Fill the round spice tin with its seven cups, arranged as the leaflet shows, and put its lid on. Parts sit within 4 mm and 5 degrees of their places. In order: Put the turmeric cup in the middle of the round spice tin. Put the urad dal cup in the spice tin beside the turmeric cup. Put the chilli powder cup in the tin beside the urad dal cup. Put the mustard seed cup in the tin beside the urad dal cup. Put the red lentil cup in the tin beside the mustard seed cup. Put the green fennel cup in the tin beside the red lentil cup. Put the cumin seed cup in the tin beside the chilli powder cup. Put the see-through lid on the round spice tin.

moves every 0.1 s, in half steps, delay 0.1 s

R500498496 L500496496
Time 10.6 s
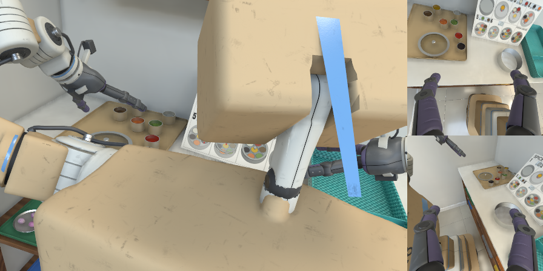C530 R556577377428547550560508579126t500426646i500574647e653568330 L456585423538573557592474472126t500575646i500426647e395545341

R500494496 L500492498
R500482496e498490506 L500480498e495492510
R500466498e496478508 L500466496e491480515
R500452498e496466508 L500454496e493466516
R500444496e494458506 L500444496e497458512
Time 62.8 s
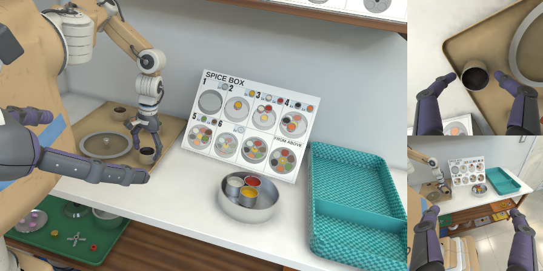C530 R472550329544547576584508446126t500426646i500574647e435544230 L469653483500600500422500562070t500543646i500457646e429547495

Lt500488500i500512500
hold
Lt500488500i500512500
Lt500498500i500503500
Lt500496499i500508499
Lt500492498i500513497
hold
Lt500490498i500514497
L498488500
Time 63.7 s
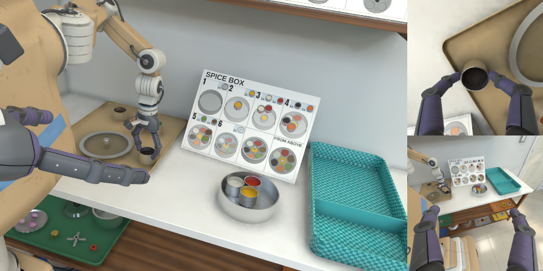C530 R472550329544547576584508446126t500426646i500574647e435544230 L469653483500600500422500562048t500532646i500468646e429547495

L498472500
L496456498e482492497
L496446498500502500500e480488497
L511442489500508500500e492490500
L536442474500516500500e530488502
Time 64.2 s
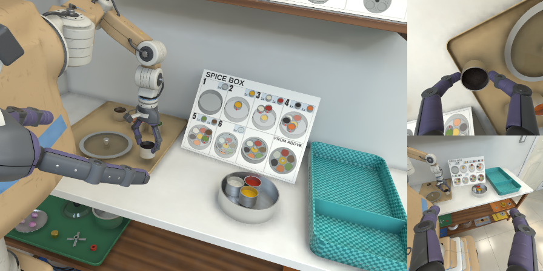C530 R472550329544547576584508446126t500426646i500574647e435545230 L469645483500600500422500563048t500532646i500468646e425545494

L561458460502522500500e568490504
L580476445500524500500e598500500
L590492437500524500500
L590496437500524500500
L588496437500526500500
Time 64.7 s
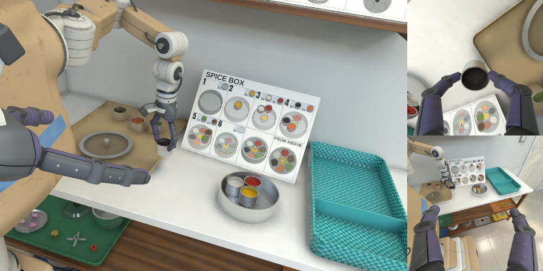C530 R472550329544547576584508446126t500426646i500574647e435544230 L488637471500600500437500577048t500532646i500468646e449546494

L588496439500526500500
L588496439500524498500
L590496437500524498500
L588496437500524498500e593510448
L586498439500526498500e590506439
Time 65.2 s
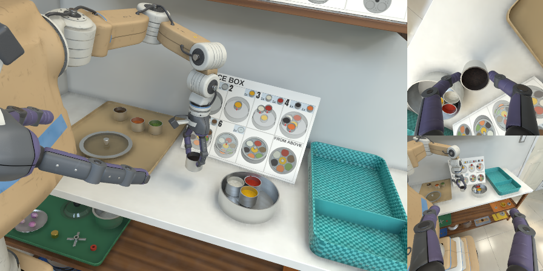C530 R472550329544547576584508446126t500426646i500574647e435544230 L510637457500600500454500589048t500532646i500468646e470551486

L582496445500524498500e578494439
L567500452500518498500e566488442
L552498463502514498500e553482447
L538498472502512498500e541484456
L527498478500508498500e530490468
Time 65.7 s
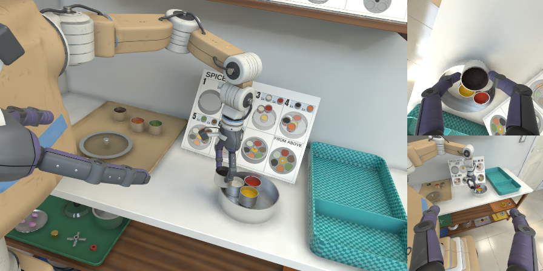C530 R472550329544547576584508446126t500426646i500574647e435544230 L531637443499600500472500596048t500532646i500468646e491548469

L521500483500506498500e522496473
L513500489500504498500e513496481
Le507498490
L498496498
hold
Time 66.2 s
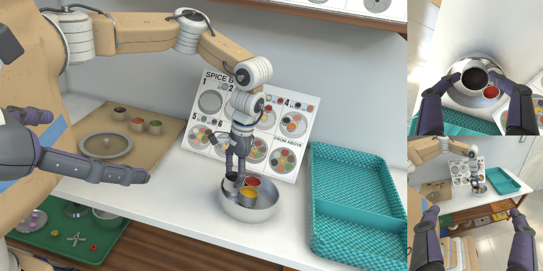C530 R472550329544547576584508446126t500426646i500574647e435544231 L535638440500600500476500597048t500532646i500468646e493547466

hold
hold
L496504502500500496500
L496512504
L496516504502500496500
L496516500
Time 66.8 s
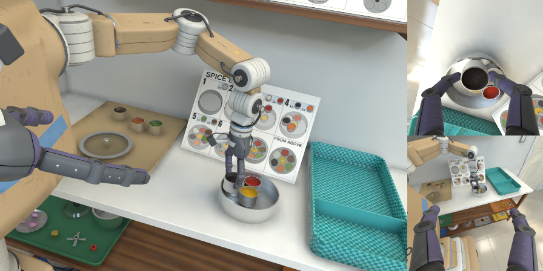C530 R472550329544547576584508446126t500426646i500574647e435544231 L535640440502600501476500597048t500532646i500468646e493548466

L496520498
L496526500
L498528500
L498530500
L498528498
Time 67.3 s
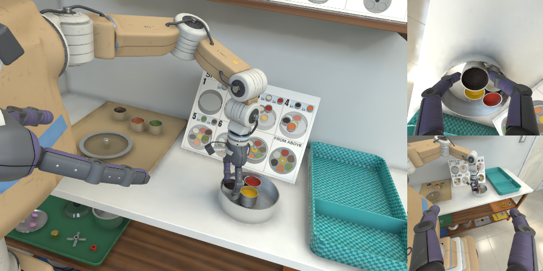C530 R472550329544547576584508446126t500426646i500574647e435544231 L535646441502600501476499597048t500532646i500468646e493551465

L496524498
L496516498
L498508498
L498502500
hold
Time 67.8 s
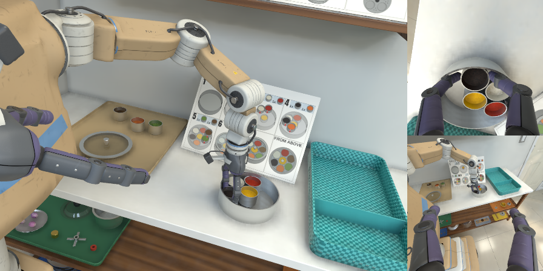C530 R472550329544547576584508446126t500426646i500574647e435544231 L535653440503600501476499597048t500532646i500468646e494554464

hold
L496496500t500495499i500507499
Lt500501500i500501500
Lt500502500i500498500
L498492498t500504500i500496500
L498478498
L496464500
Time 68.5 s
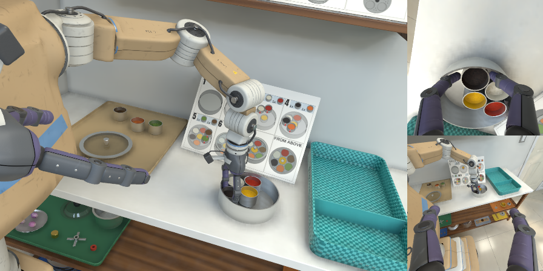C530 R472550329544547576584508446126t500426646i500574647e435544231 L535652441503600501476499597054t500535646i500465646e494554464

L492452506500498500500t500502500
L483446515500494500500t500501500
L462458540500490500500
L442476565500486502500
L427490580500484502500
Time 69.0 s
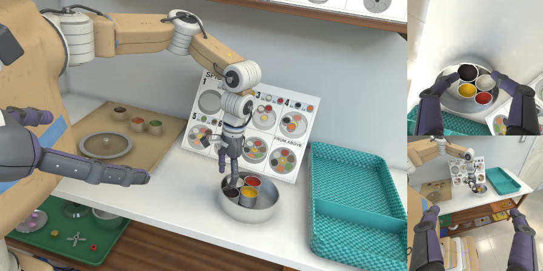C530 R472550329544547576584508446126t500426646i500574647e435544231 L528641449503600501470500595057t500537646i500463646e485549475

L423494583498484502500
L423498585498484502500
L423498585500484502500
L423498583500484500500
L421496585500482500500
